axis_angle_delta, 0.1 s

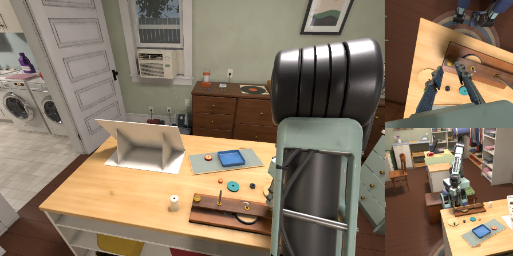R 419 -191 125, -1 0 -100, -37 93 0, 38. Base. Camera 10 131 684, 85 -4 -52, -4 -100 0

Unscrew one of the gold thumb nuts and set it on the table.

position: -0.6 0.3 -1.0; rotation: 0.00 -0.01 -1.00 11.2
